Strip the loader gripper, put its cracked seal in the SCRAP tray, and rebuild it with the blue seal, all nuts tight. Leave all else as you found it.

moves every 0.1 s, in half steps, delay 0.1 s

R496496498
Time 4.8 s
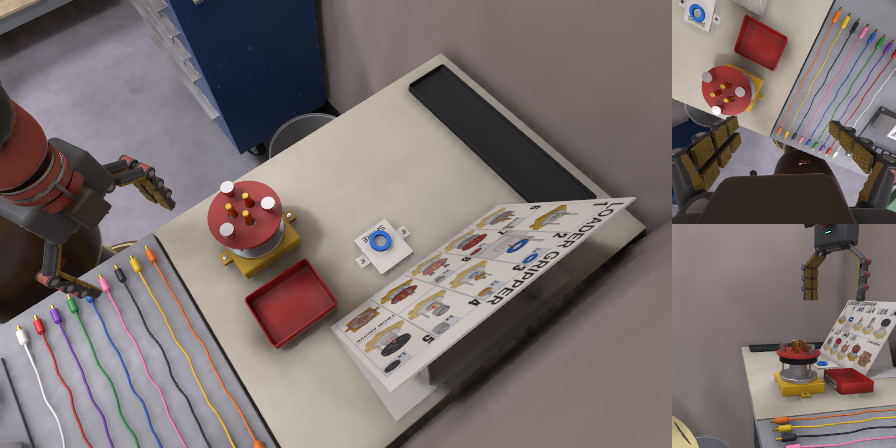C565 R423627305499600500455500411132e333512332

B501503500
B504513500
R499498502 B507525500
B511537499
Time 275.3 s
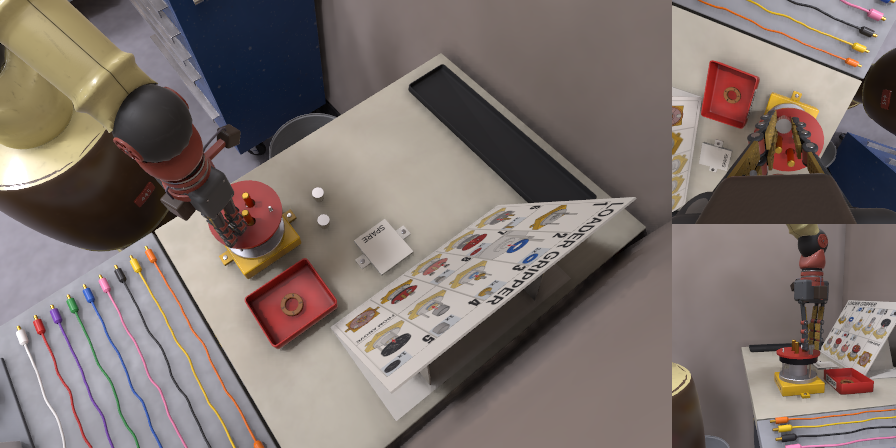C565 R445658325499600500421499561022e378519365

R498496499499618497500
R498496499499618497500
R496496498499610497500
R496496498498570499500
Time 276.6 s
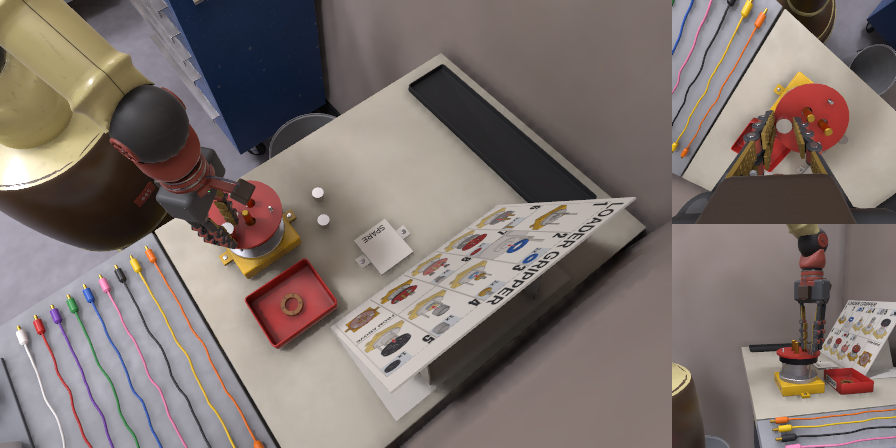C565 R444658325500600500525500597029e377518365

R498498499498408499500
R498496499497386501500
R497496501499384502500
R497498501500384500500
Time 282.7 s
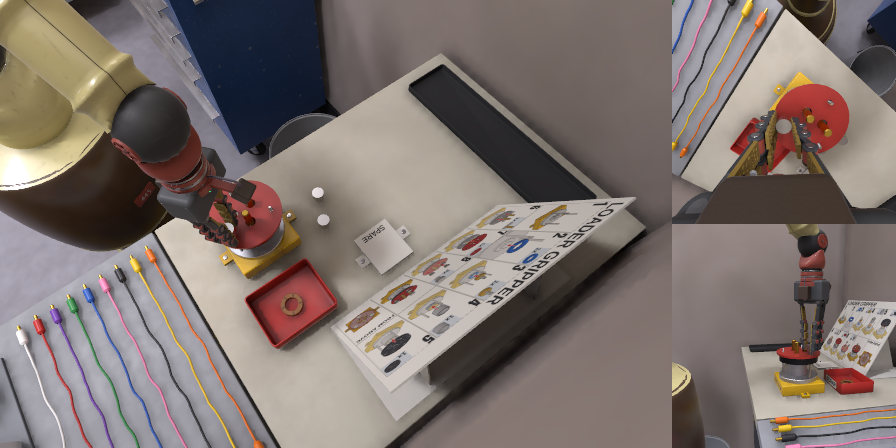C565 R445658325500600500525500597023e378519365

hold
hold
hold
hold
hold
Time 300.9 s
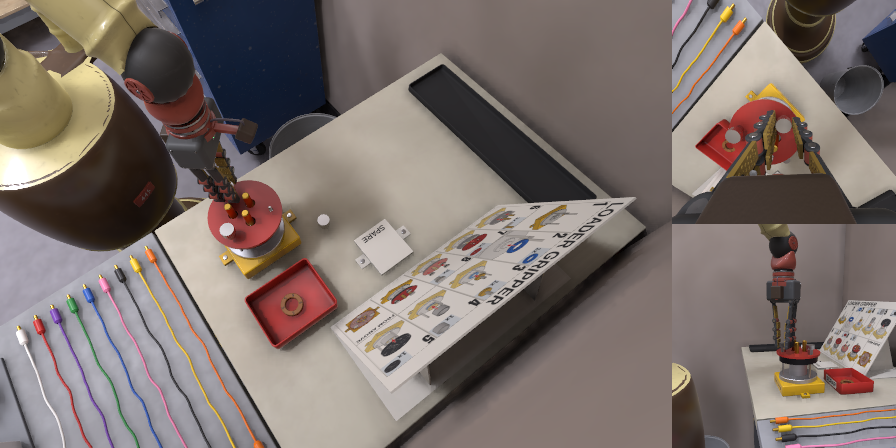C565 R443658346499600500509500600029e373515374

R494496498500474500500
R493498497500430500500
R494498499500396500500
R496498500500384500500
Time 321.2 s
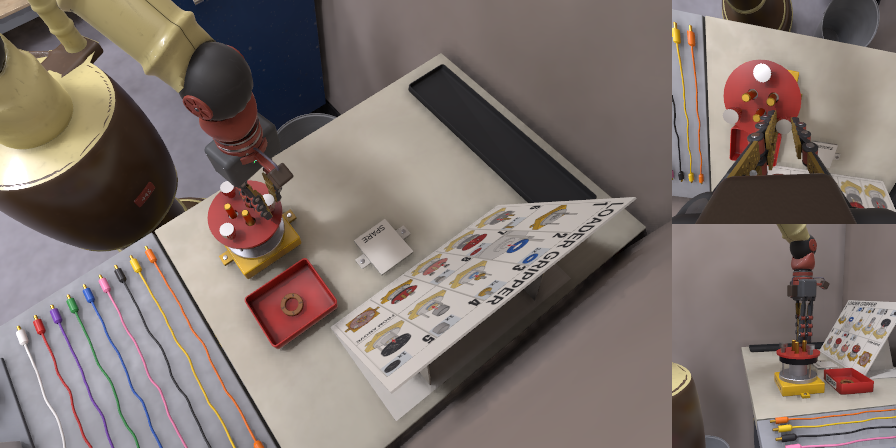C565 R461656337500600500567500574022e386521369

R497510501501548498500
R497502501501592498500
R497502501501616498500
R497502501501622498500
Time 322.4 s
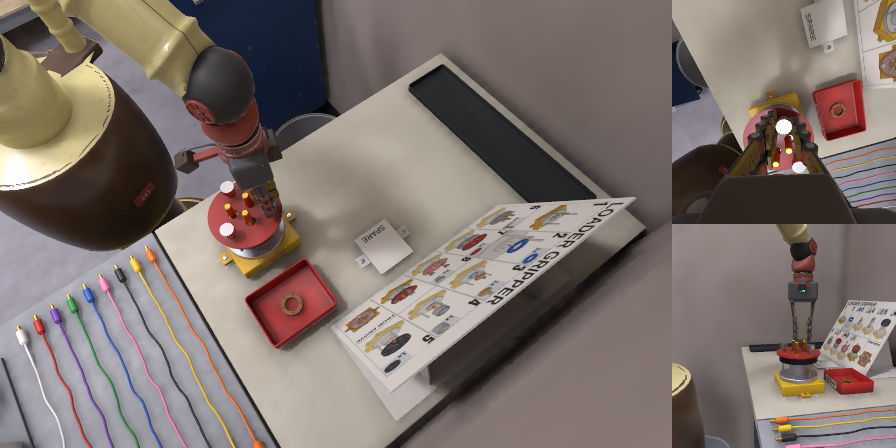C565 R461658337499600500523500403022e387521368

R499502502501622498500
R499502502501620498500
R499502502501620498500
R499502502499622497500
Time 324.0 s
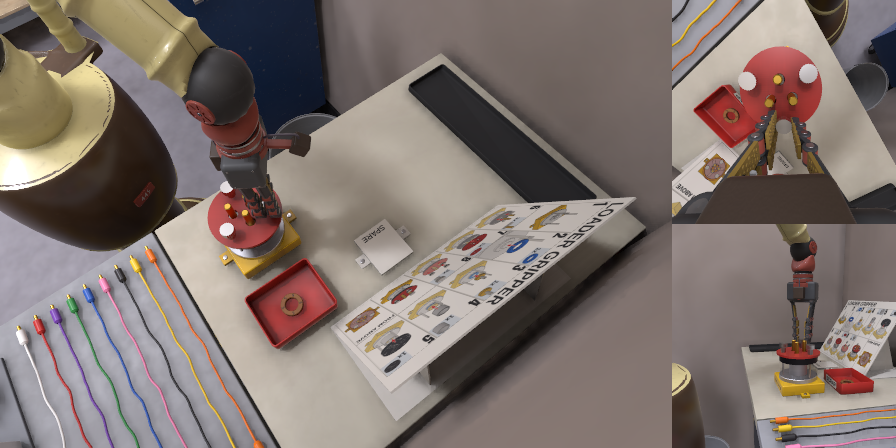C565 R461658337499600500504500600022e387522368

hold
hold
R497502501500502500510
R497502501500502500507
hold
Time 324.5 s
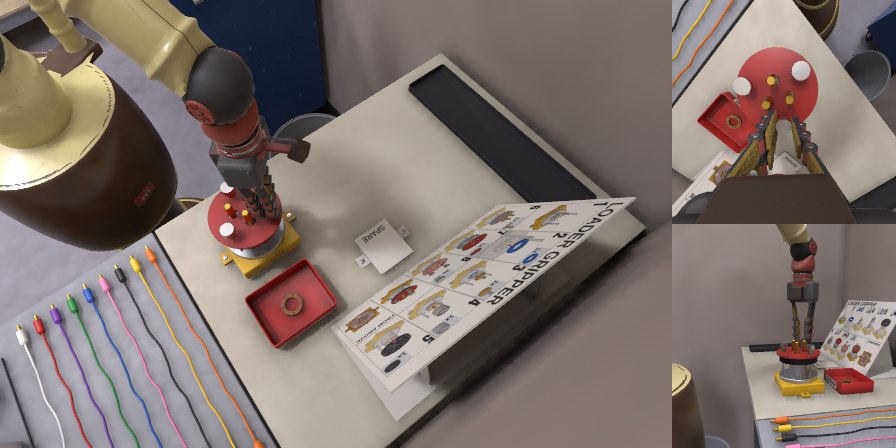C565 R461658337499600500510500599022e387521368

hold
hold
hold
R496494498501472498500
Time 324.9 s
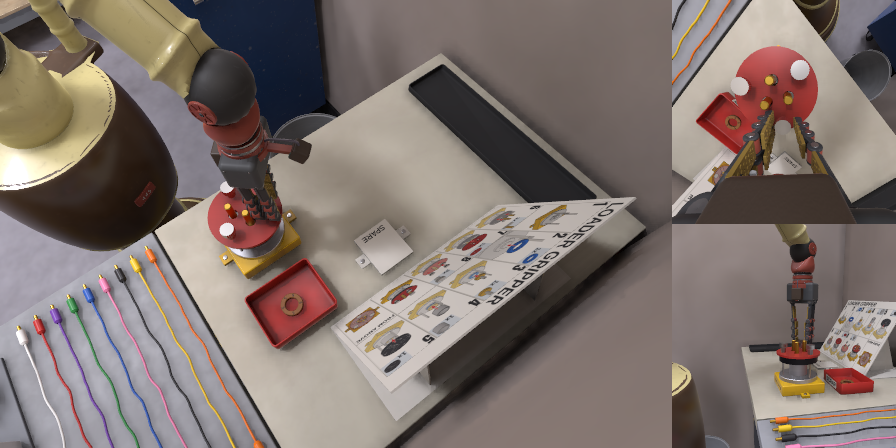C565 R461659337499600500510500599029e387522368

R496492498500426500500
R496490498500390500500
R498492499500378500500
R498496499500376500500
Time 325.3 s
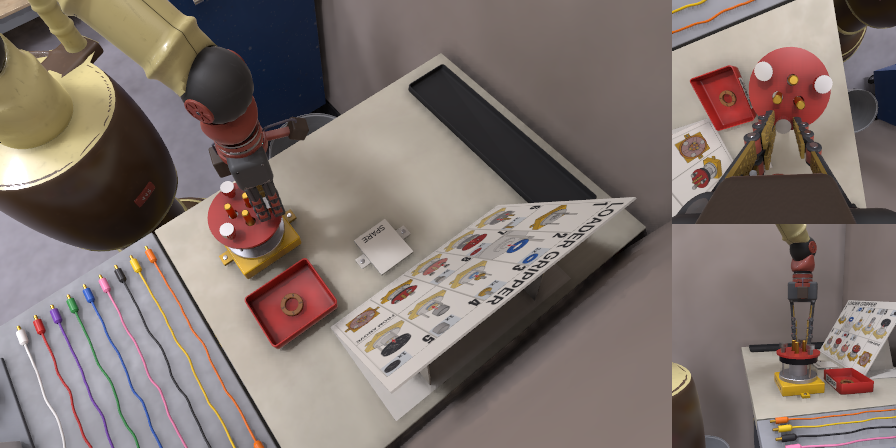C565 R461658337500600500455500589029e387521369

R498498499498376499500
R496498498498378499500
R496496498499378502500
R496496498499376502500
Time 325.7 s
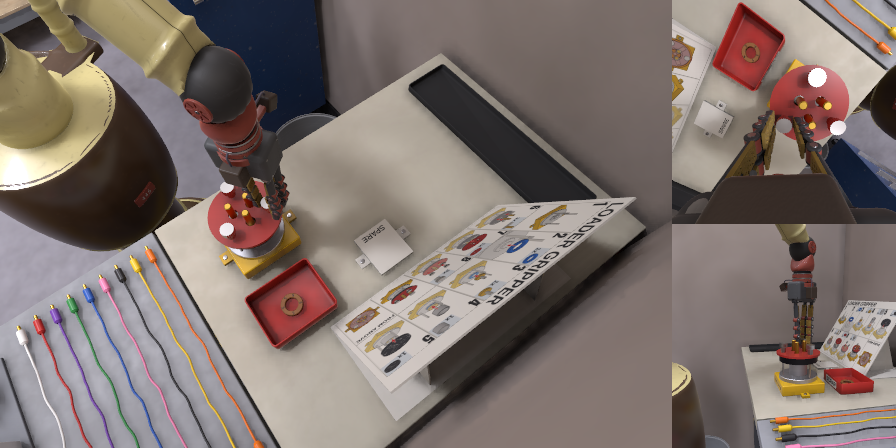C565 R461658337500600500402500522029e386521369

R498496499500376500500
R498498499500376500500
R496496498500376500500
R496498498499378502500
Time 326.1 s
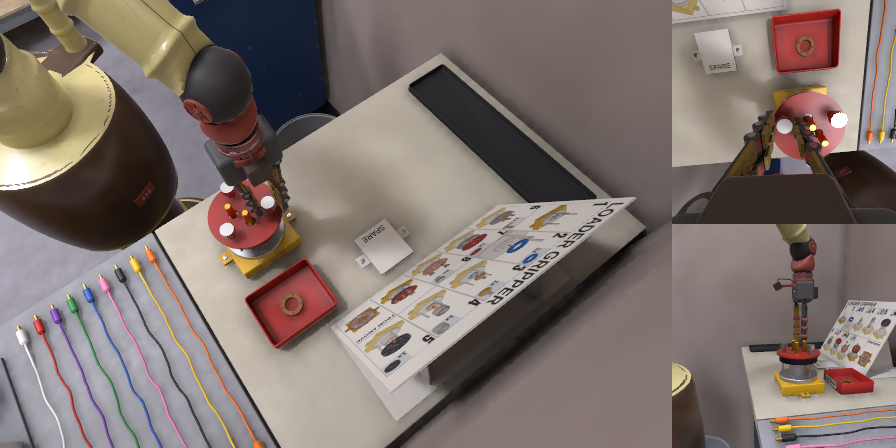C565 R461658337500600500422500438029e386521369

R496496498499378502500
R498498499500376500500
R498496499500376500500
R496498500498376499500
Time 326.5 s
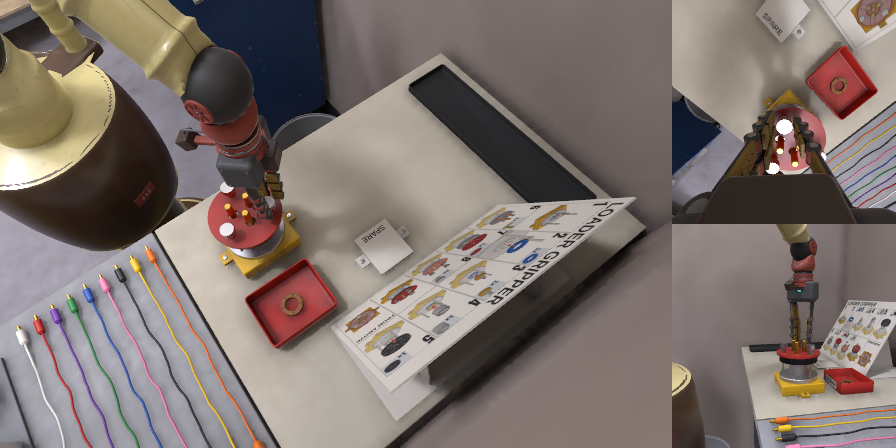C565 R461658337500600500499500400029e387521368

R497496501498376499500
R498496499500378500500
R499496497500378500500
R496498498499376502500
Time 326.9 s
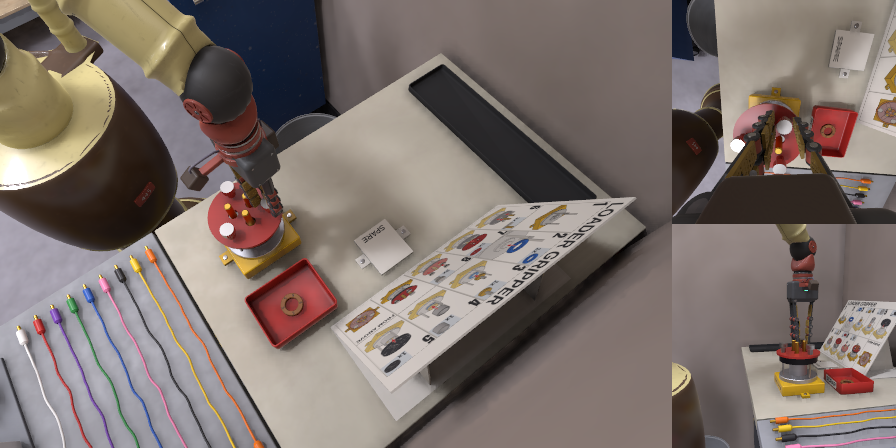C565 R461657337500600500577500436029e386521369

R496498500497376501500
R497496501500404500471
R496496498500450500500
hold
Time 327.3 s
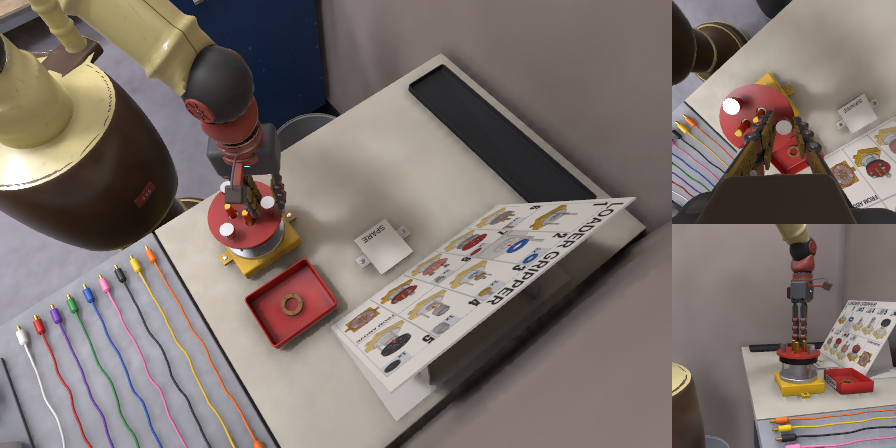C565 R461657337500600500600500507029e387521369

hold
hold
hold
hold
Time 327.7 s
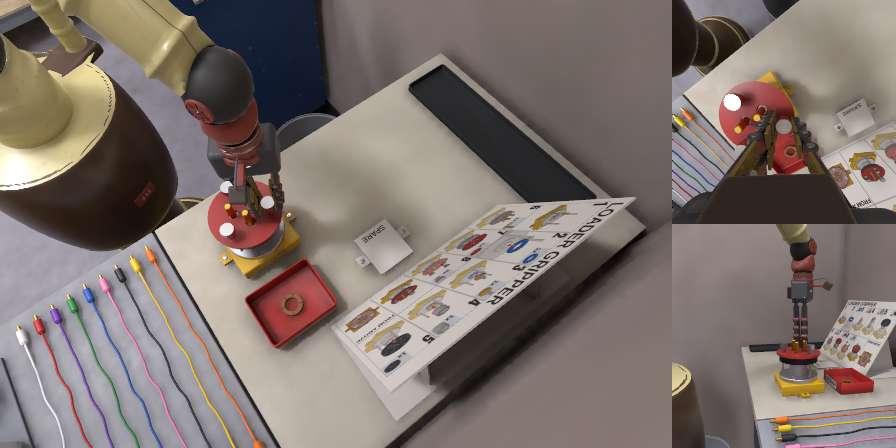C565 R461658337500600500600500509023e387521369

hold
hold
hold
R497498501501526498500
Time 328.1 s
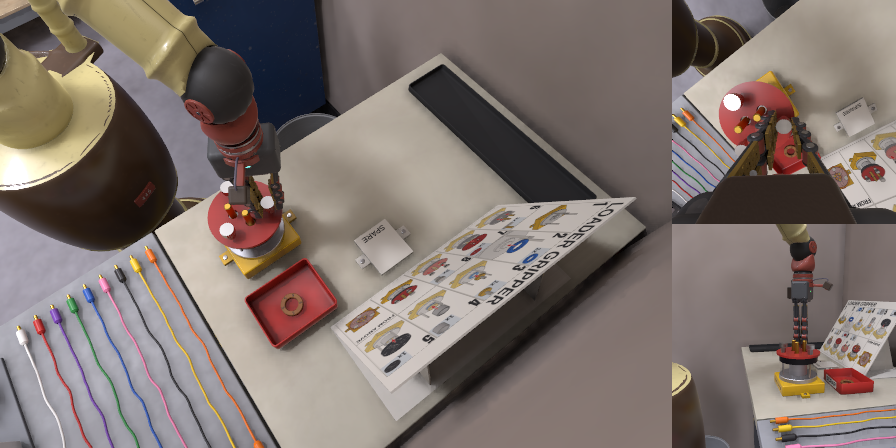C565 R461658337500600500600500509022e387521369

R497498501501574498500
R497498501501610498500
R497498501501622498500
R497498501501624498500
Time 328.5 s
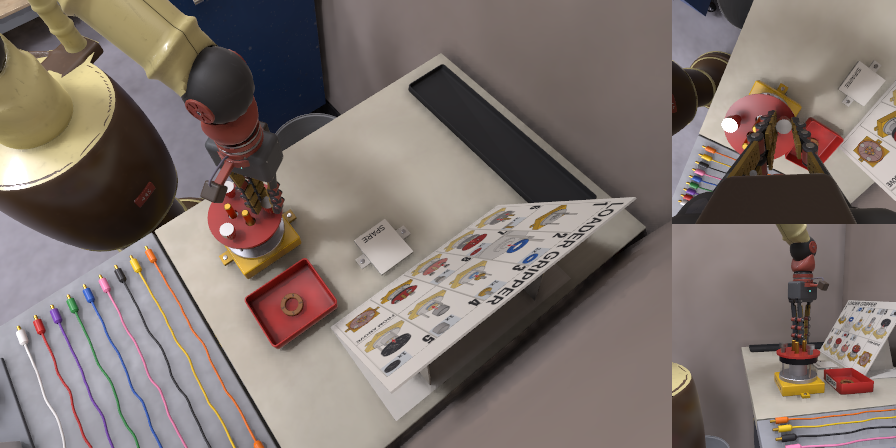C565 R461658337499600500589501455022e387521369

R497498501501624498500
R497498501502624496500
R497498501502624496500
R497498501501624498500
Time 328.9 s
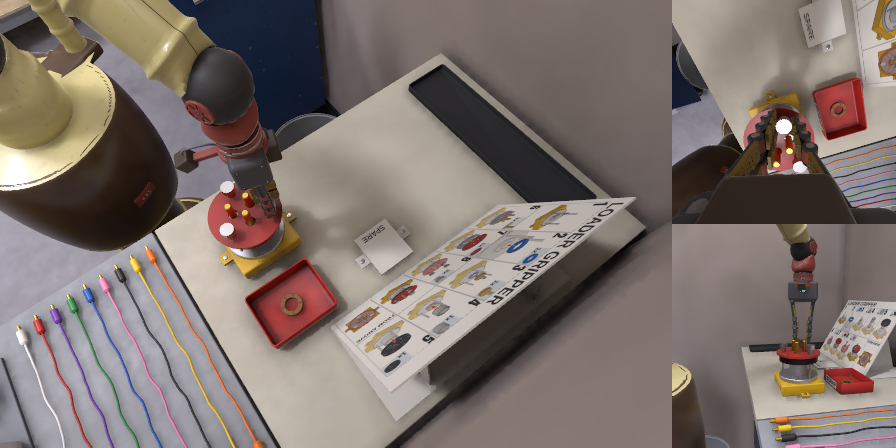C565 R461658337500600500521500402022e387521368

R497498501501624498500
R497498501501624498500
R497498501501624498500
R497498501501624498500
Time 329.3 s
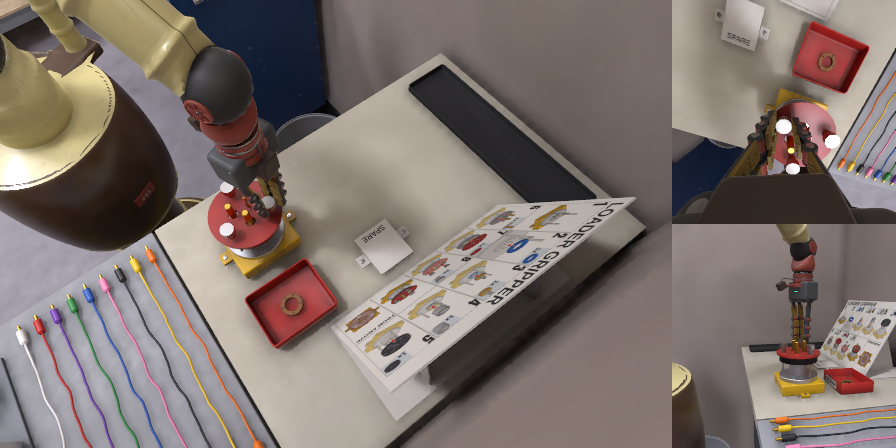C565 R461658337500600500437500422022e387521369

R497498501501624498500
R497498501501624498500
R497498501501624498500
R497498501501624498500
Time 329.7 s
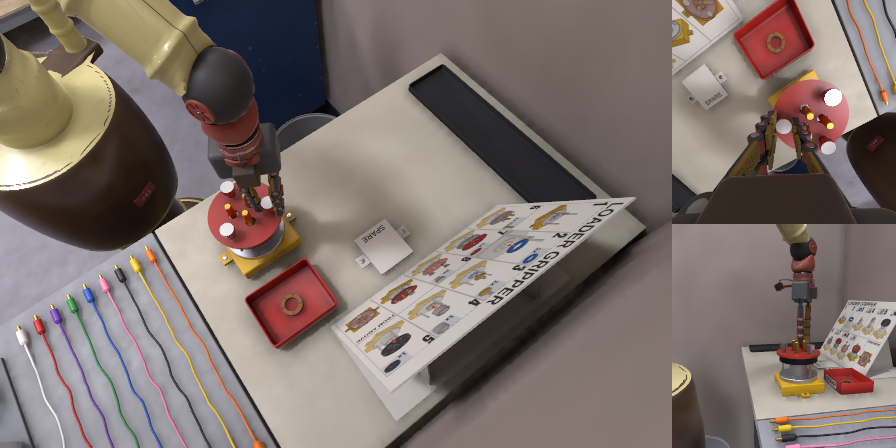C565 R461658337499600500400499500022e387521369

R497498501499624497500
R498498499499624497500
R498498499500624496500
R498498499500624496500
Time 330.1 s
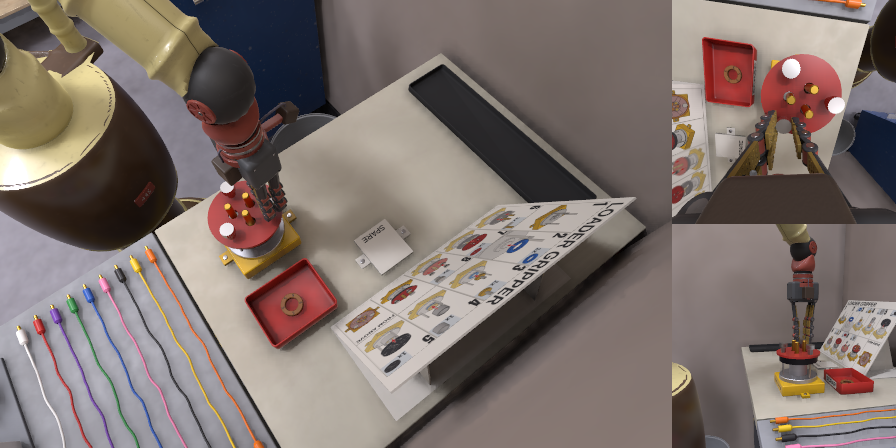C565 R461658337499600500437499578022e387521369

R498498499499624497500
R498498499501598498500
R498496499500550500500
hold
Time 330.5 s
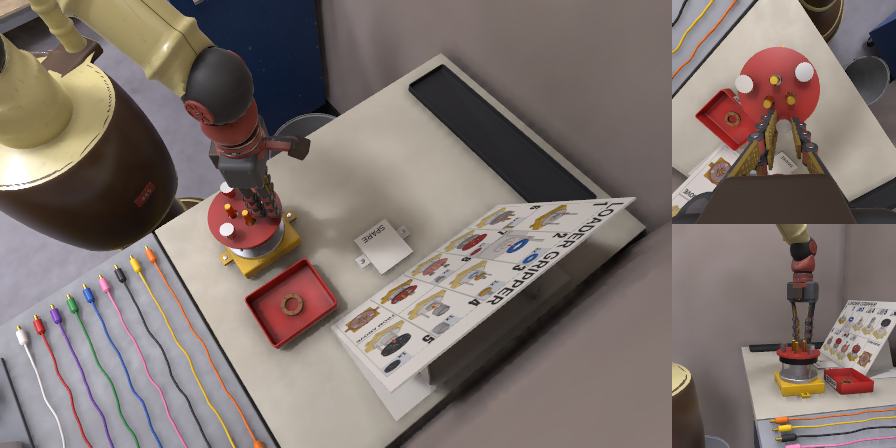C565 R461658337500600500508500600022e387521368

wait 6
R498496499500500500510
R498496499500500500507
hold
hold
hold
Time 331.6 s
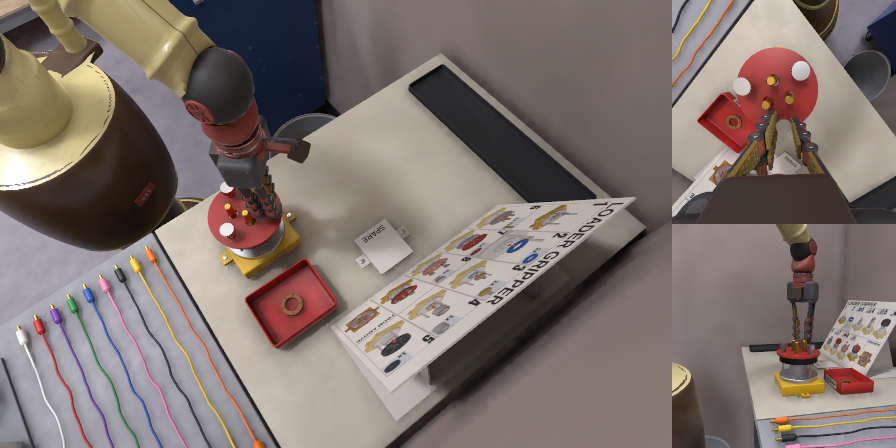C565 R461658337499600500510500600023e387521368

hold
R496496498500474500500
R496496498500426500500
R496496498500390500500
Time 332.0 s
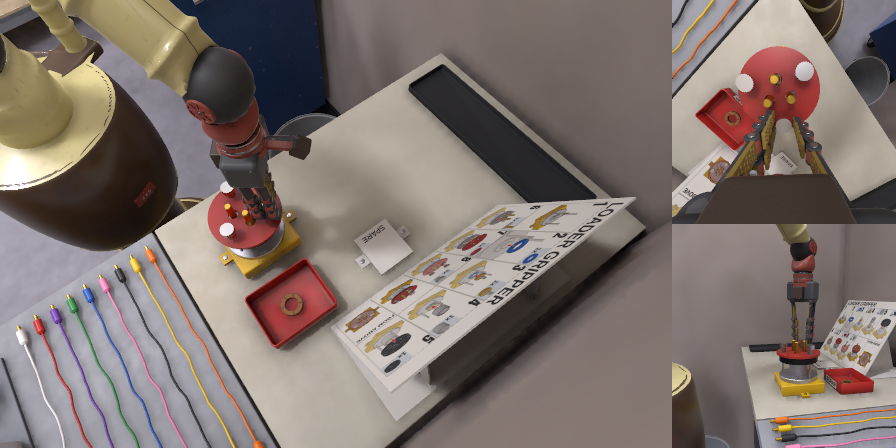C565 R462658337499600500497500600029e387521368

R496498500500378500500
R497498501500378500500
R498498499500376500500
R498496499500376500500
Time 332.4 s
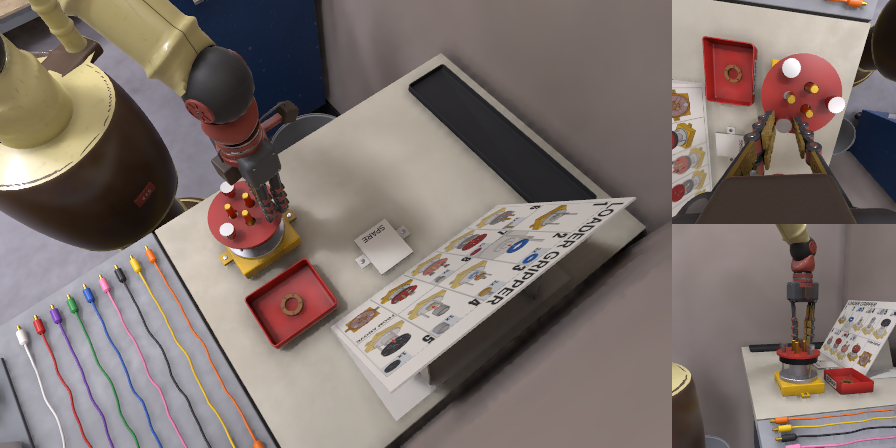C565 R461658337500600500421500562029e387521369

R496496498500376500500
R496496498500378500500
R496496498500378500500
R498498499498376499500
